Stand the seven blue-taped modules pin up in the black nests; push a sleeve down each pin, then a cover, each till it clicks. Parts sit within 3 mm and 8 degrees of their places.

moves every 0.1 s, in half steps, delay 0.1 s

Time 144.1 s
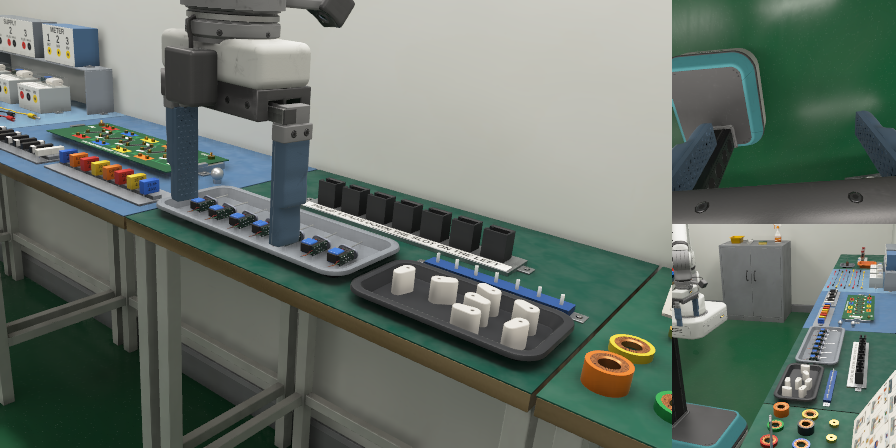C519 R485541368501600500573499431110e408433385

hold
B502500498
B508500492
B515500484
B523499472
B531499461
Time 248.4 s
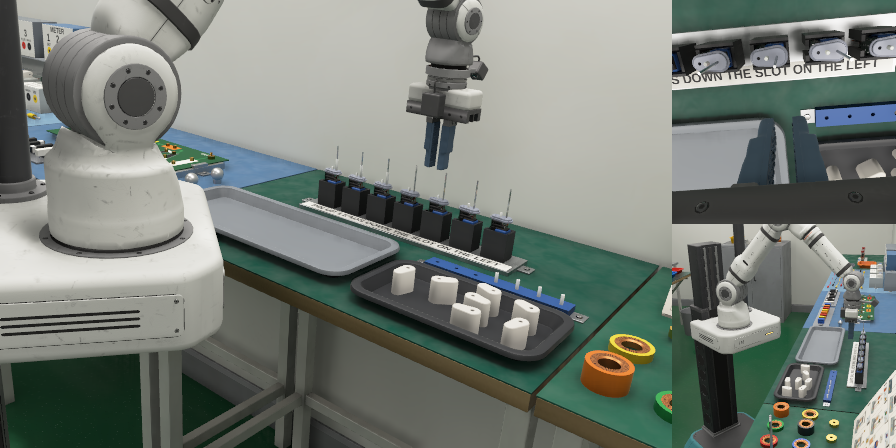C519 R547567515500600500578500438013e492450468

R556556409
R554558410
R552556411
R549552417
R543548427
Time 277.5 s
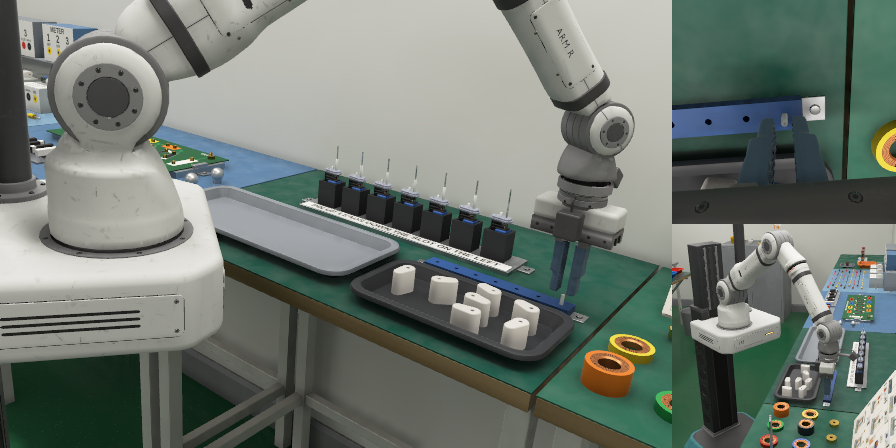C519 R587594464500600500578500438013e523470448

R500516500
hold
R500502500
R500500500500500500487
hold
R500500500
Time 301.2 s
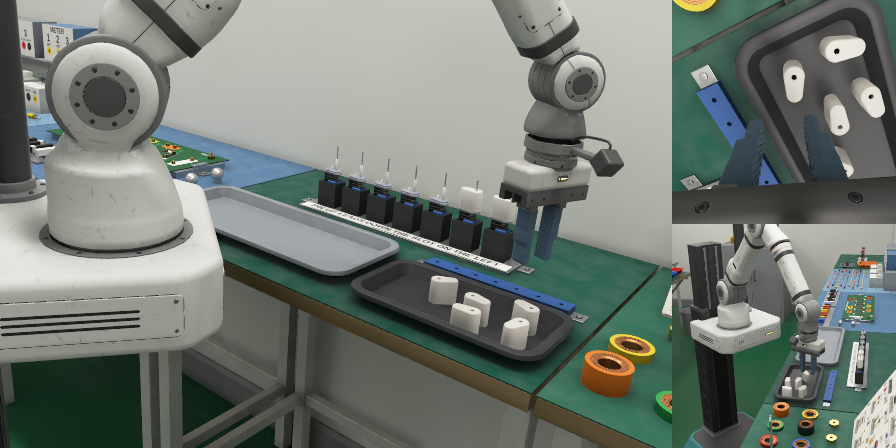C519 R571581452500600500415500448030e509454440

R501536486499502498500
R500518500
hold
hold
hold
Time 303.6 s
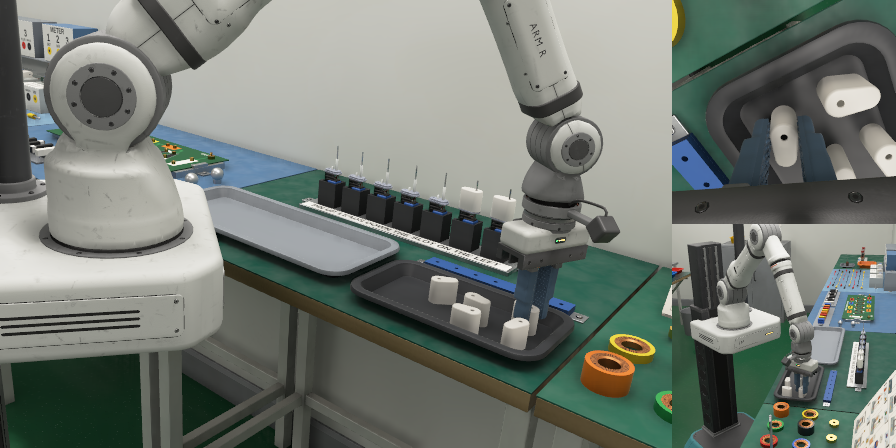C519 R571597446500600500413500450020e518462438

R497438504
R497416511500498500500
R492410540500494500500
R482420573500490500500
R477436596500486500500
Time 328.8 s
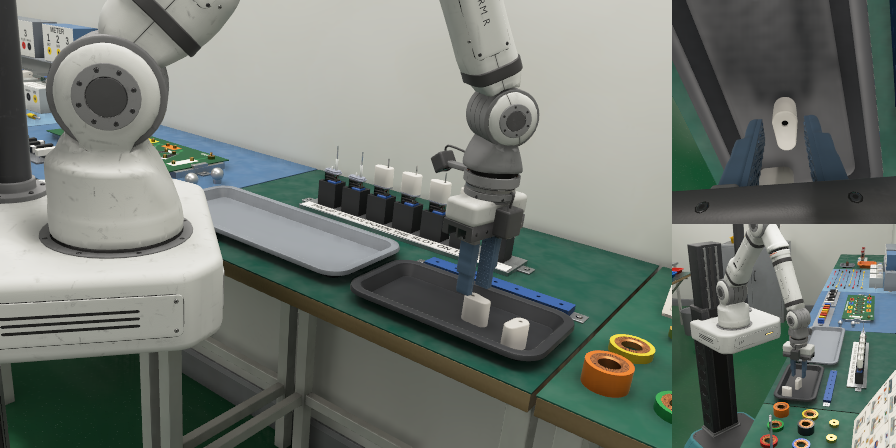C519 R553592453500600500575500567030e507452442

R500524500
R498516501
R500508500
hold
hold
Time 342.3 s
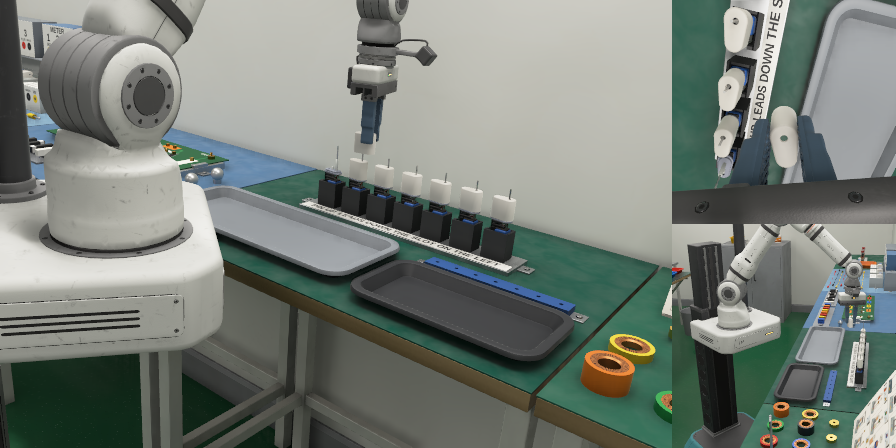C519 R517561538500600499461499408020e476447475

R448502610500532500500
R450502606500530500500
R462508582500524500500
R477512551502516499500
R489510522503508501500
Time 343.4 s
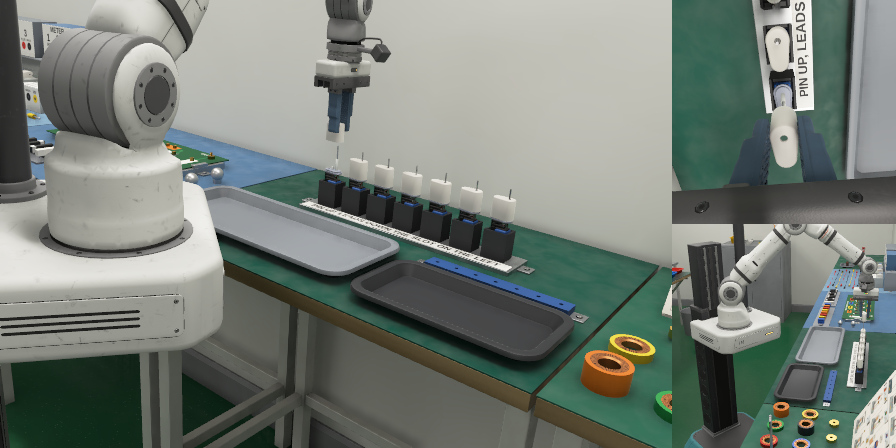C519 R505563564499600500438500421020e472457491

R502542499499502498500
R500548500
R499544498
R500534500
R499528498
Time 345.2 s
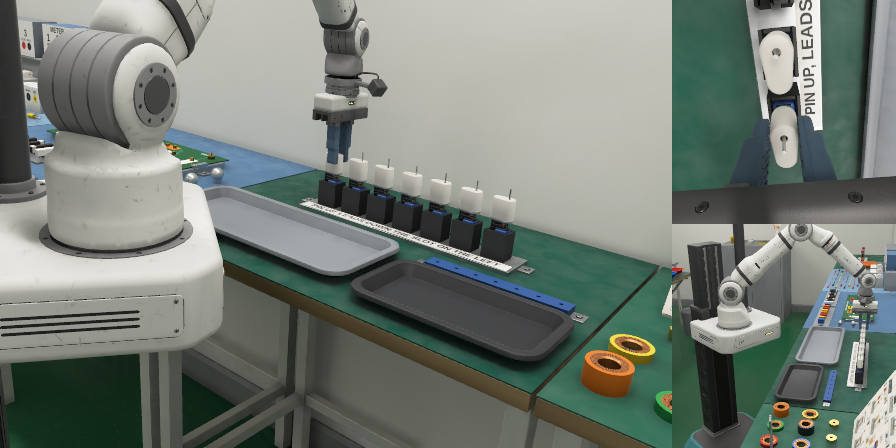C519 R505578564500600500438500422020e474463497

hold
hold
hold
hold
hold
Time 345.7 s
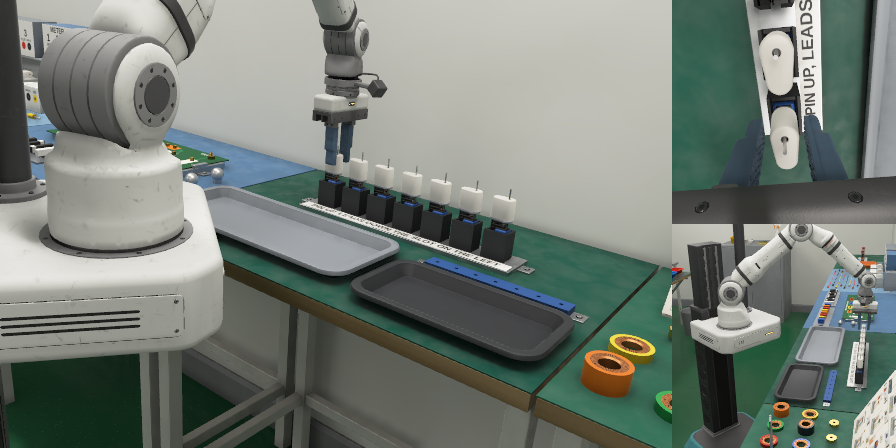C519 R505579564501600500438500422030e474464497

hold
R500478500
R500452500
R496416497
R492396489
R475394470
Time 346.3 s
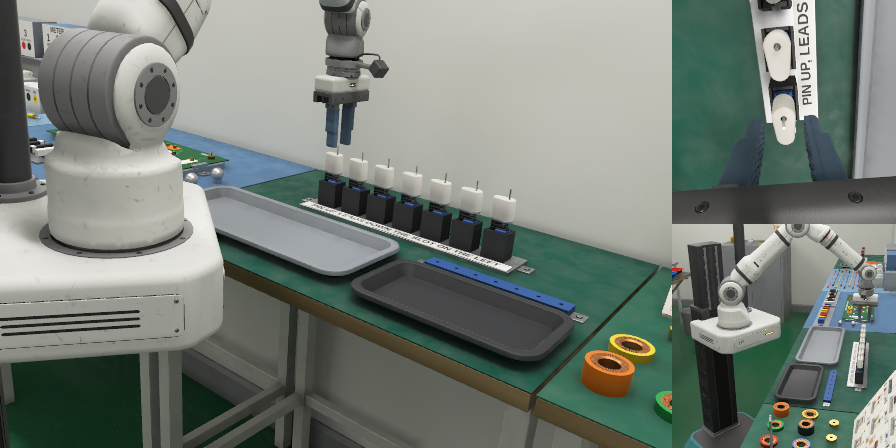C519 R505567564501600500438500422030e473459494

R458408447
R443434428
R437460420
R448490433
R465508455
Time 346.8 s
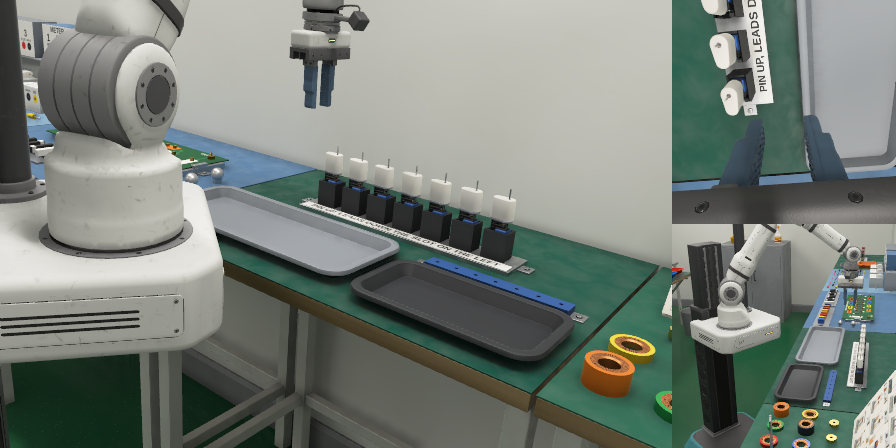C519 R494550551501600500438501422030e464444477

R484512479
hold
R499500498
hold
hold
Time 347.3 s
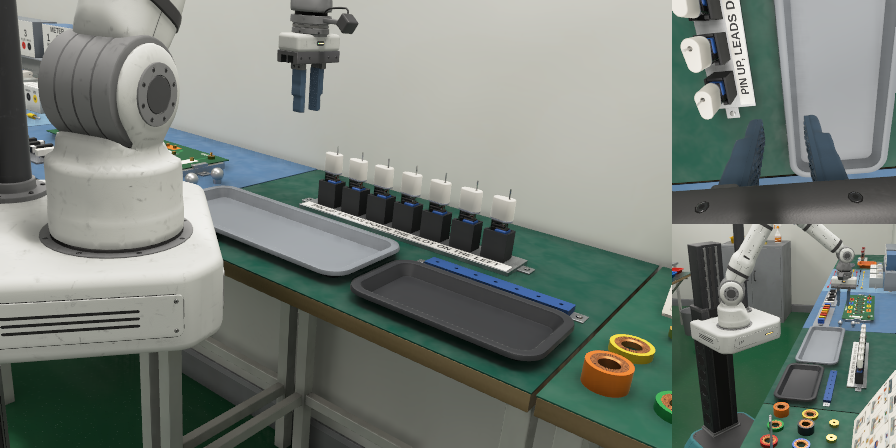C519 R490551544501600500438500422030e461441473

hold
hold
hold
hold
hold
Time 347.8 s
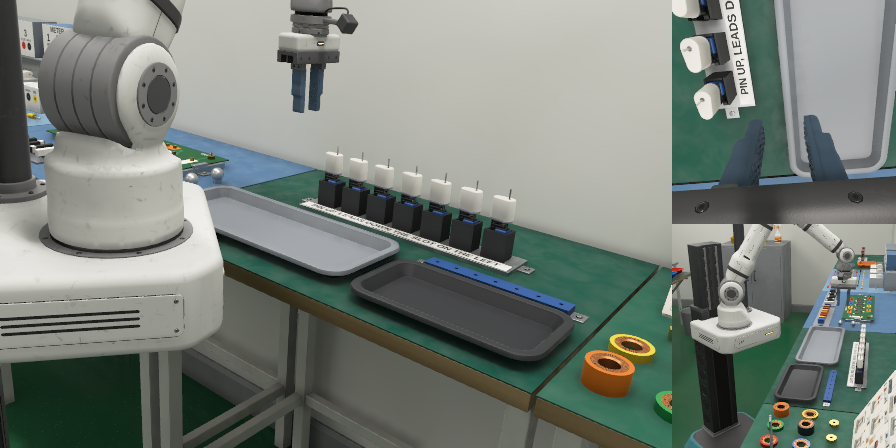C519 R490551544500600500438500422030e461441473

done
